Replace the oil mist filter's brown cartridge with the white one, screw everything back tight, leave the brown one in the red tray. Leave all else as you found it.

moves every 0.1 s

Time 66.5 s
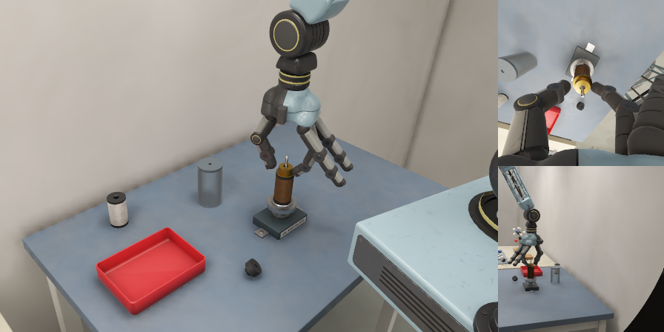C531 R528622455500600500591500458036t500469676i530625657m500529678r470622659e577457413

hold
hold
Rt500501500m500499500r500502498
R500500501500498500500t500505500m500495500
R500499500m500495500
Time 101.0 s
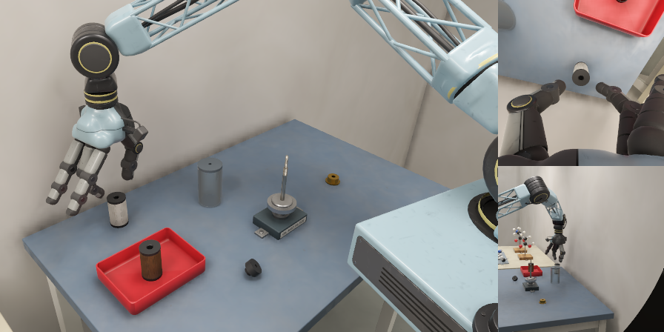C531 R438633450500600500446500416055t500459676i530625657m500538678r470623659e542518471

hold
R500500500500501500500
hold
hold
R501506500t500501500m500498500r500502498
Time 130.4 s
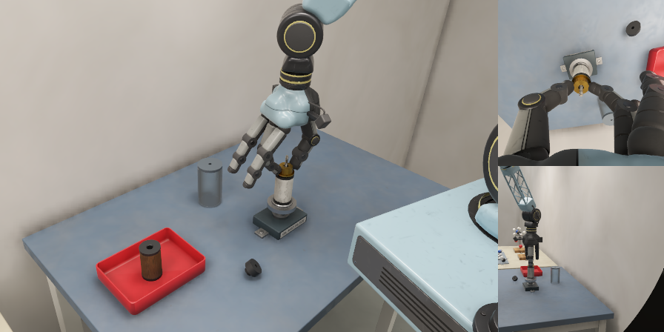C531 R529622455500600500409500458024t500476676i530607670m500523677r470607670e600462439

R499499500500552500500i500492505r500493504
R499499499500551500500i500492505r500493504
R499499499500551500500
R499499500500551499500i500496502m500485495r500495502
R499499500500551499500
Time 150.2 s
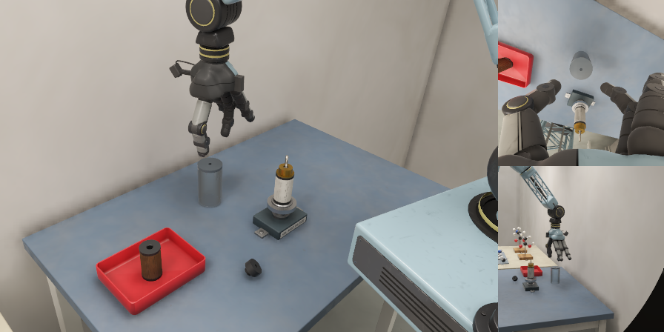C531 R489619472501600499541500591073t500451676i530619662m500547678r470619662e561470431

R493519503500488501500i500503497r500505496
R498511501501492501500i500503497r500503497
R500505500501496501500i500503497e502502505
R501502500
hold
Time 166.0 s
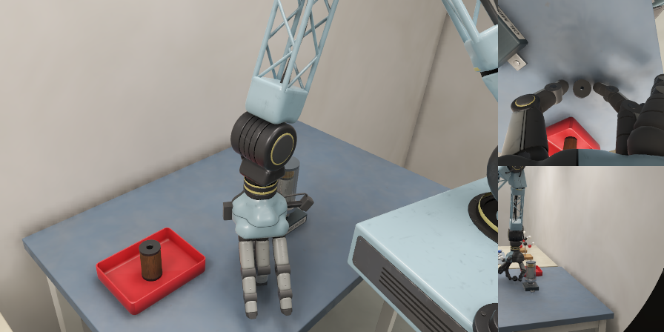C531 R513656414500600500518500402044t500465676i530625657m500533678r470622659e550479438

R501500500500498500500m500495500
R500500500500498500500t500506500m500495500r500503497
R500500500500498500500t500506500m500495500
Rt500506500m500495500
R500500500500499500500t500502500m500499500
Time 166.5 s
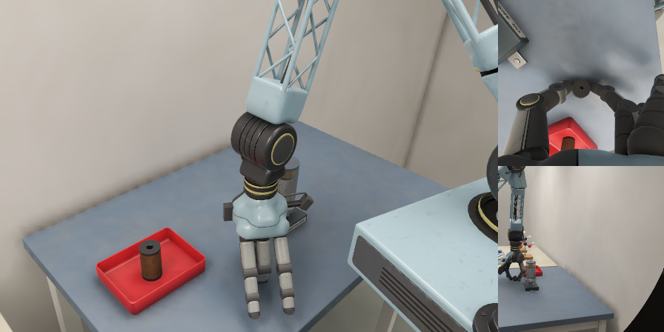C531 R514656414500600500521500402030t500473676i530625657m500526679r470621661e550480438

R500500500500498501500t500505498i500498502m500491497r500503497
Rt500511496i500493506m500482494r500499501
R501499499500498500500t500515494m500475490r500495504
R500493500500497500500i500492506m500477491r500493505
R500486501500496500500t500515495i500492506m500476491r500492506
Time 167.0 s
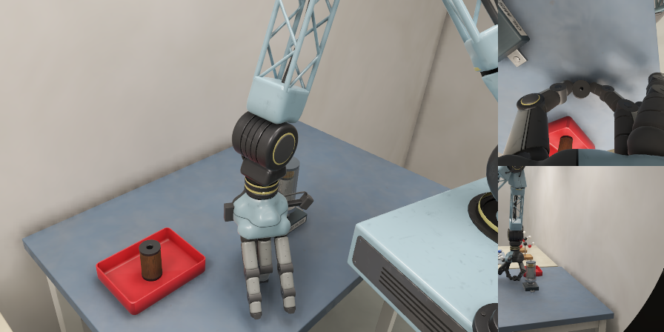C531 R514655414500600500525500403027t500474675i530617663m500525678r470615665e552479438

R501475502500495500500t500515495i500492506r500492505
R502466504500494500500i500492505r500492505
R504457509500494500500i500492505r500493504e545475494
R505452513500494500500i500492505r500493504e549469481
R507451518500493500500i500492505r500493504e549468471
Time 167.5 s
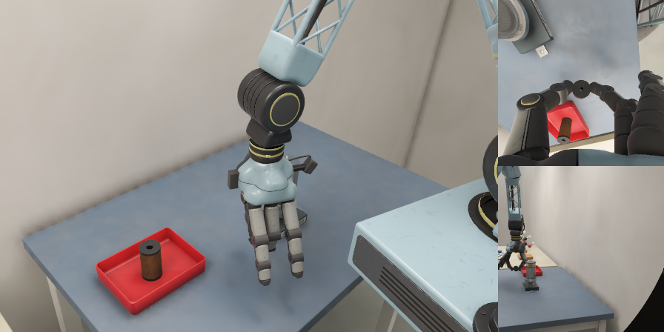C531 R515636417499600500534501406027t500474675i530605671m500525678r470604672e571467436

R509452523500493499500e547471466
R509457526499494499500e540476465
R509463527499495500500e532481466
R510468529500495500500e528485472
R512470533500495500500e526489479
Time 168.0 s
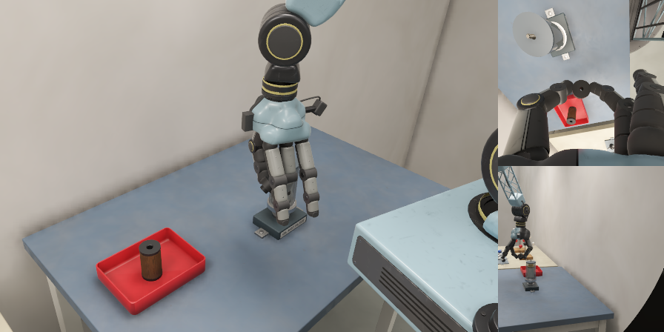C531 R520615430500600500545500410027t500475675i530599675m500525678r470599675e591456419

R513471536500495500500
R515476540500494500500
R516481544500494499500
R515494539500494499500
R510506528500494500500
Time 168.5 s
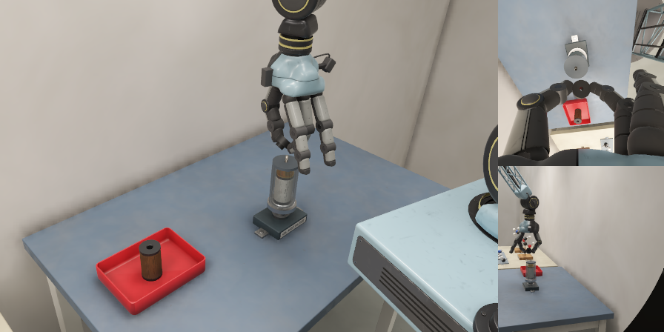C531 R527604451500600499554499416027t500474675i530599675m500525678r470599675e601453416

R505512514501495500500
R502510505501497500500
R501505500
hold
R500500500
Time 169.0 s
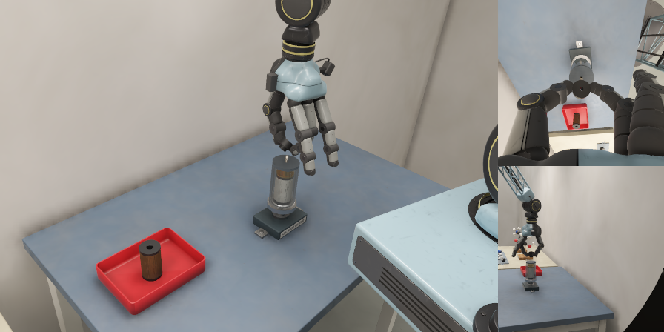C531 R528608455500600500558500419027t500475675i530599675m500525678r470599675e601455421

hold
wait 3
R500501499
R499503499
R499504499
R500505500
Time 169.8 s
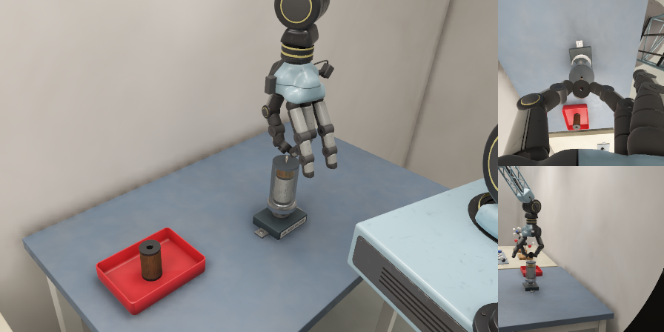C531 R528609454500600500558500419027t500475675i530599675m500525678r470599675e600455422

R501505500
R501506500
R500506500
R500505500
R500500500
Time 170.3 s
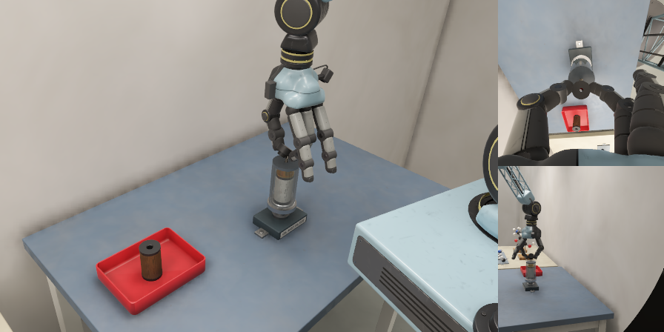C531 R528612454500600500558500419026t500474675i530599675m500524677r470599675e600456424

hold
hold
R500500500
hold
hold
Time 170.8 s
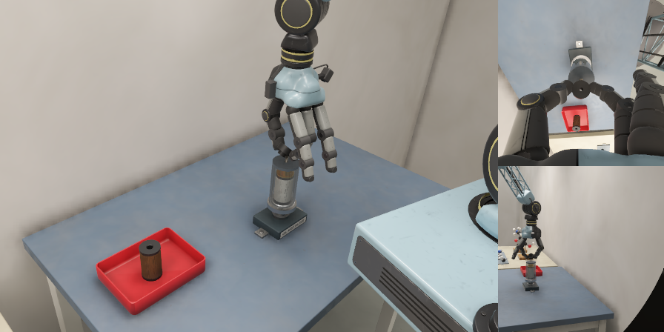C531 R528611454500600500558500419026t500474676i530599675m500524677r470599675e600456424

R500498500t500513496m500481494r500498500
R500496500t500508498m500488497r500498501
R500496500t500507498m500490497r500497501
Rr500497501
Rm500489497
hold
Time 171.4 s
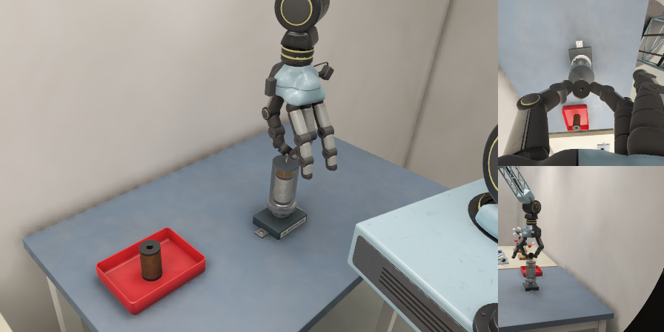C531 R528610454500600500558500419028t500474676i530599675m500525678r470594676e600456423

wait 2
R501501500
R501503500
R501504500
R500504500
R500505500
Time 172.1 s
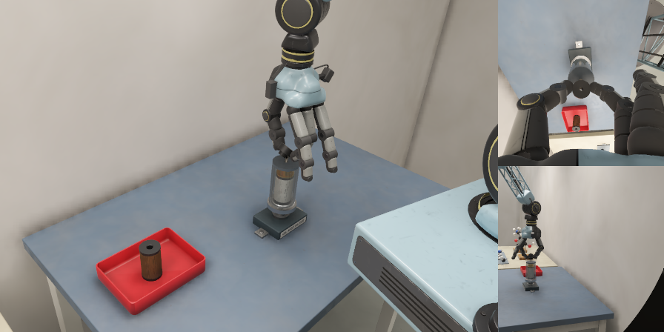C531 R528611454500600500558500418028t500474676i530599675m500525678r470594676e600456424

R500505500
R500506500t500509497m500486496
R500506500t500510497m500485495
R500505500t500506498m500492497
R500504500t500504500m500496500
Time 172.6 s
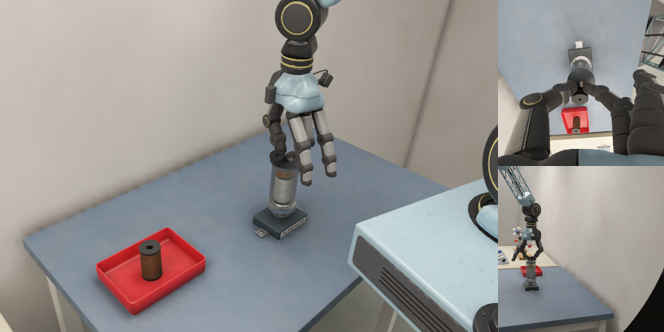C531 R528614454500600500558500419008t500481673i530599675m500513674r470594676e599457427

hold
Rt500503500m500497500
Rt500504499m500496499
Rt500505499m500494498
Rt500505498m500492497
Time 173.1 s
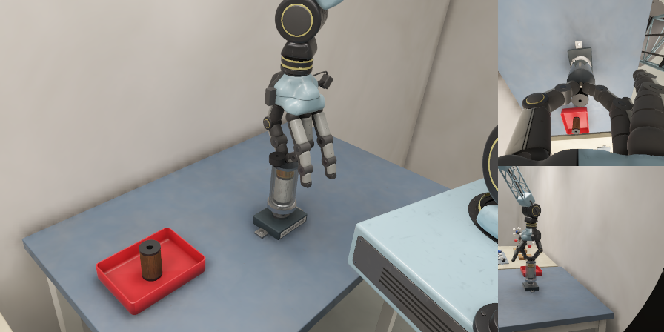C531 R528615454500600500558500419003t500485673i530599675m500511675r470594676e598457427

Rt500505498m500491496
Rt500505498m500490496
Rt500506498m500488495
Rt500507497m500486494
hold
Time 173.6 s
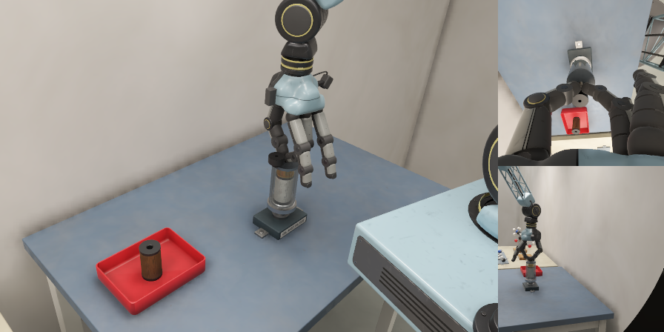C531 R528615454500600500558500419000t500487673i530599675m500510675r470594676e598457427

Rt500509497m500484493
hold
hold
hold
Rm500483493
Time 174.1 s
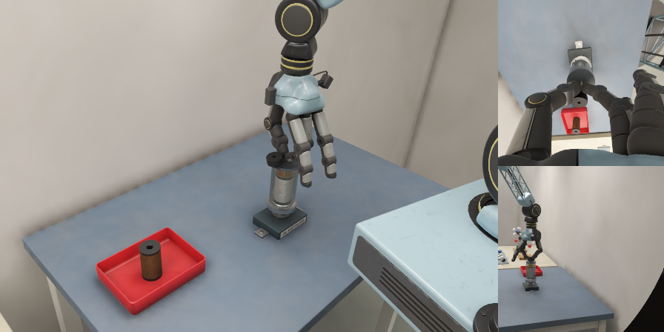C531 R528615454500600500558500419000t500488673i530599675m500510675r470594676e598457427

hold
hold
hold
hold
hold
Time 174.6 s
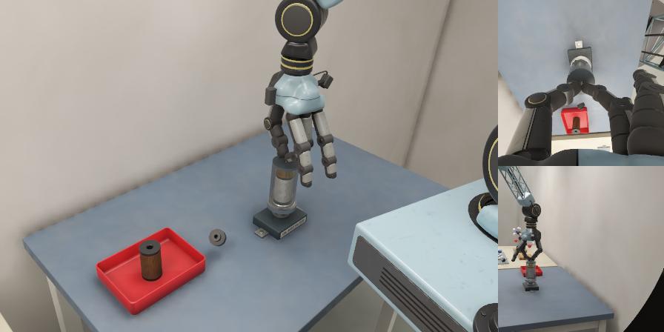C531 R528615454500600500558500419000t500488673i530599675m500510675r470594676e599457427

hold
hold
hold
hold
hold
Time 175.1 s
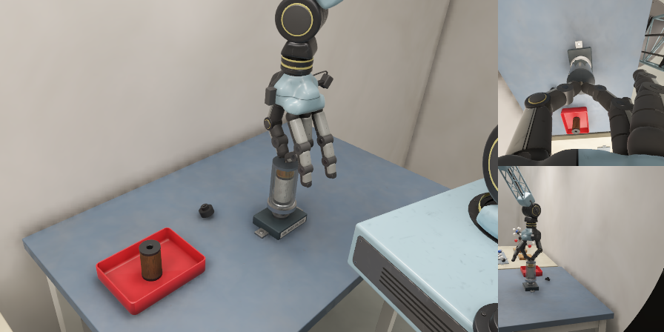C531 R528615454500600500558500419000t500488673i530599675m500510675r470594676e599457427

hold
hold
hold
hold
R500497501t500506498m500489496
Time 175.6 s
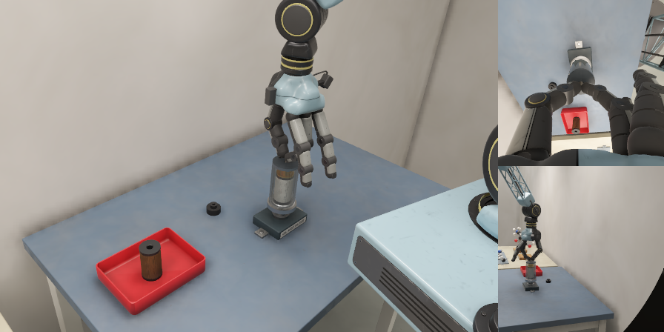C531 R528614454500600500558500419000t500488673i530599675m500510675r470594676e599457427

R500492500t500501500m500498500
R500486500t500499500m500501500
R498482501t500496501i500502499r500502499
R492479502t500491502i500513492m500509502r500515492
R486479503500502499500t500488502i500514491m500512502r500517491
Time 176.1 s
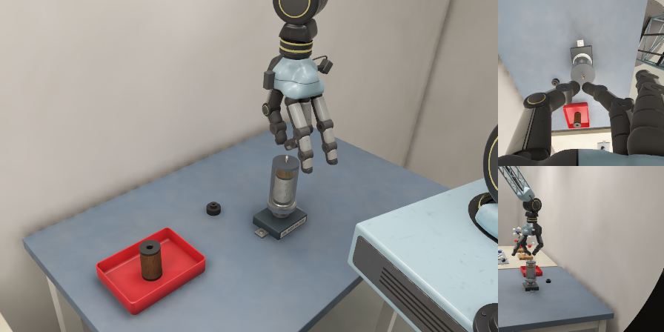C531 R526606455500600500558500418006t500484674i530606671m500514677r470603672e601455421

R479489505500514499500t500485502i500514491m500514502r500516490
R474500506500527500500t500485501i500513490m500514501r500515489
R475508506500536500500t500486501i500511491m500513501r500513491
R477511505500539500500
R479513504501540500500t500495500r500505496
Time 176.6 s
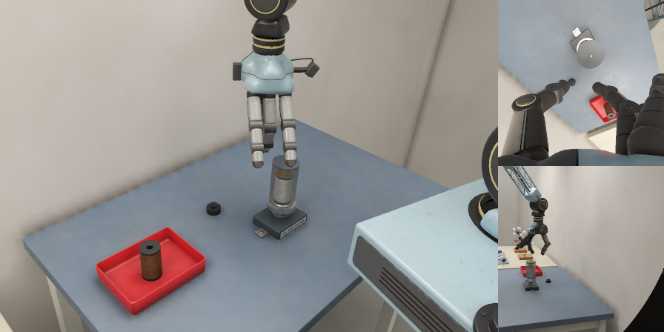C531 R514607457501600500507500400043t500466676i530623658m500532678r470623658e593458426

R480515505501540500500i500502498m500502500
R481516504500541500500
R481517504500542501500
R482519504501543500500
R482519504501543500500
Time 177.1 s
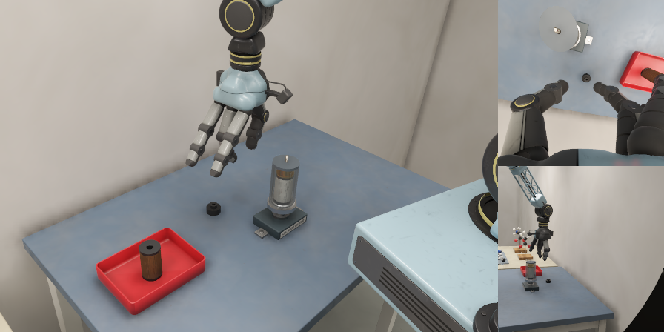C531 R504616459501600500436500423046t500465676i530624657m500534679r470624657e579463431

R482519503501543500500
R483520504501543501500
R483521504501544500500
R484522503500545500500
R484523503500546500500
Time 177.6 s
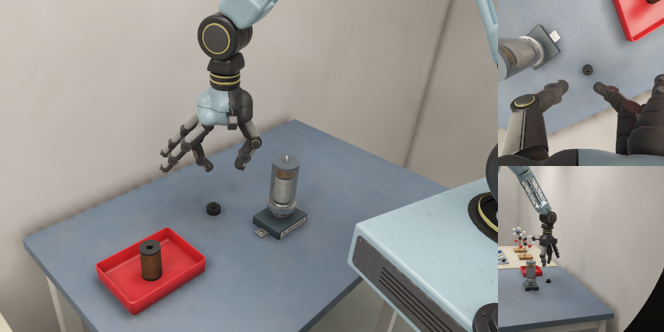C531 R495628461501600499400501494046t500465676i530625657m500534679r470624657e563469431

R486525503501547501500
R486526503501548501500
R489525502501547500500
R493521502501544500500
R496515501501540500500
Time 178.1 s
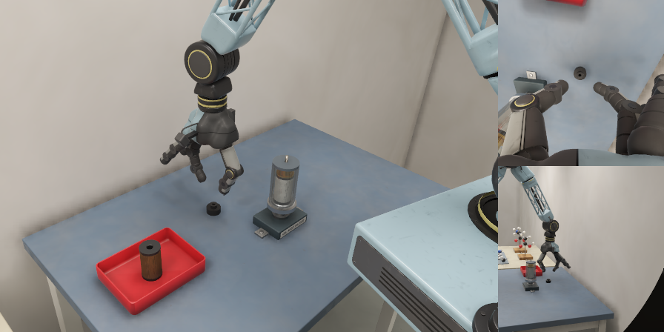C531 R489640463500600500429501570046t500465676i530625657m500534679r470624657e547476428

R499509500501531500500
R500505500501521500500
R500503500500511501500
R500501500
R501500501500500500500
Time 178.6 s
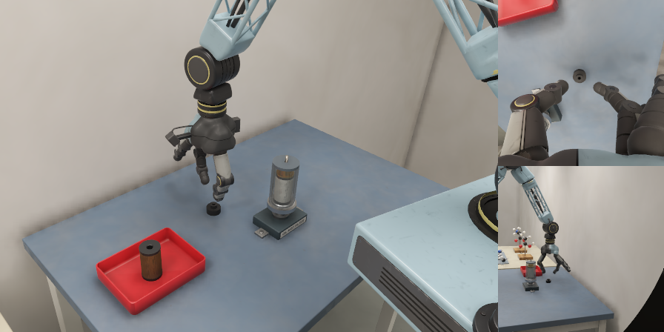C531 R489642463500600500450500587046t500465676i530625657m500534679r470624657e543478426

hold
hold
R500500500
hold
R500502499502500497500
R500504499504500493500
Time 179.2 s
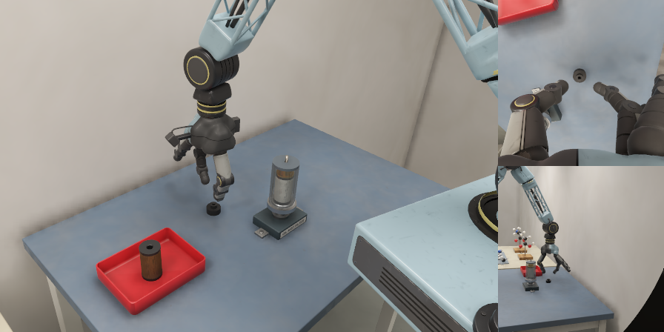C531 R489642463501600501450500587046t500465676i530625657m500534679r470624657e542478424

R499506498506500489500
R499507498508500486500
R499509498510500483500
R498511498511499481500e457529465
R498512498512499480500e457533466
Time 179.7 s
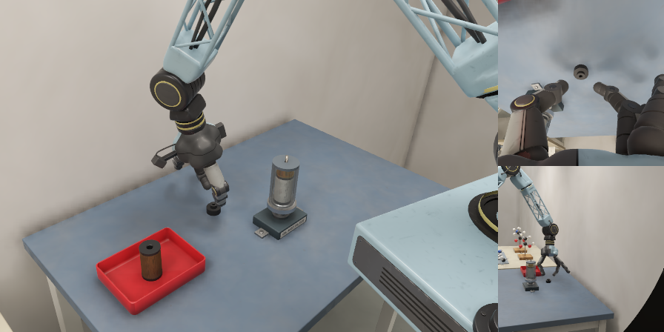C531 R489647462526595514450501587046t500465676i530625657m500534679r470624657e525488410

R499512499511500481500
R499514498509500485500
R499516499506499490500
R499514499504499493500
R500511500504500495500
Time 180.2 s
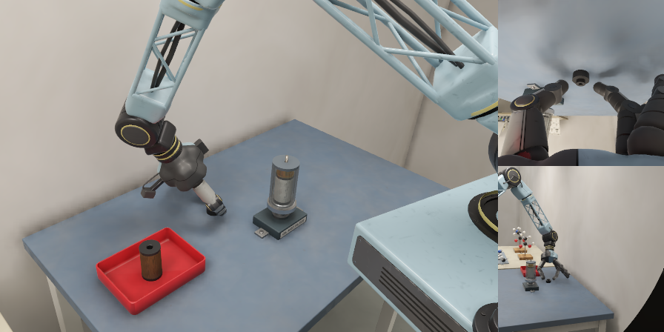C531 R489654462548584527450501587046t500465676i530625657m500534679r470624657e508504399

R500508500503500496500
R500506500
hold
hold
R500500499
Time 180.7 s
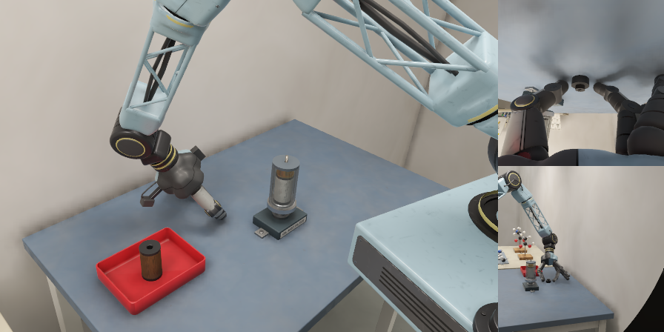C531 R489656462550582529450500587046t500465676i530625657m500534679r470624657e507507398

hold
hold
Rm500499500
R500500500500499499500t500504500m500495500
Rt500505500m500494500
R500500500500498500500t500505500m500494500
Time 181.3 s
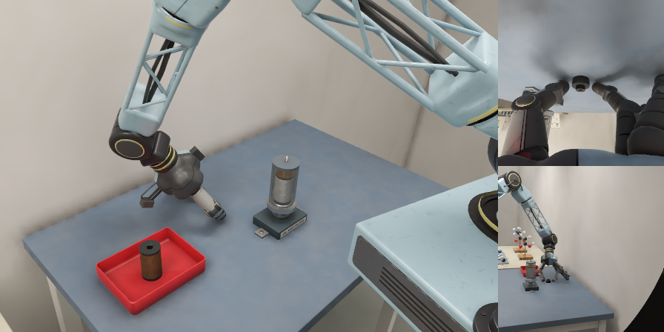C531 R489656462551581529450501586039t500467676i530625657m500530678r470624657e506507398

Rt500505500m500494500
R501499500500498500500t500505500m500494500
R501500500500498500500t500505500m500494499
R500500500500498500500t500501500m500498499
Rt500502499i500496503m500494498r500496503
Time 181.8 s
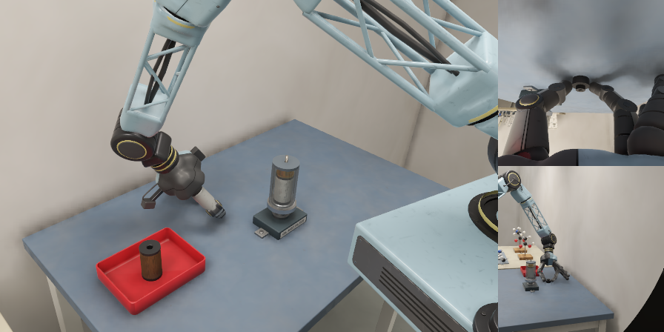C531 R489656462549581531447500585030t500472676i530625657m500525679r470624657e507506397

R500500500i500493506r500493506
R500500500500501500500t500503499r500492506
Ri500494505r500493506
R500500500500502500500i500493505r500493505
R501500500500502500500i500493505
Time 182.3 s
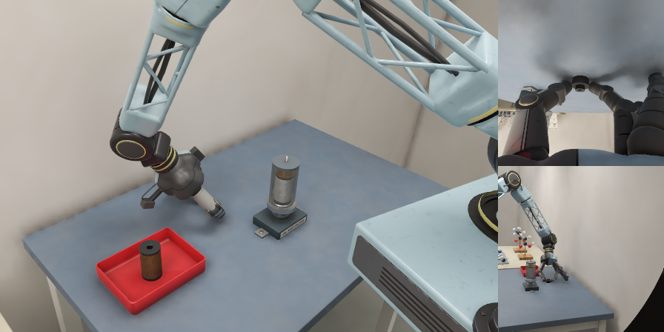C531 R489656462550581530448500585029t500471676i530618663m500524678r470614665e507506397

R501500500500502500500
R501499500
R501497500
R501495501t500504499i500495503r500499501
R501494501499501501500
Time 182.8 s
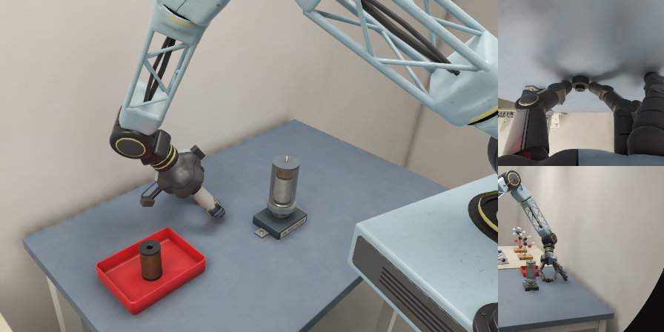C531 R489655462550581530449500586029t500471676i530612666m500524678r470611667e507506397

R500493501496501507500
R500493501491501514500
R501493502488501519500
R501494502488500521500
R500495501488500522500e541468537
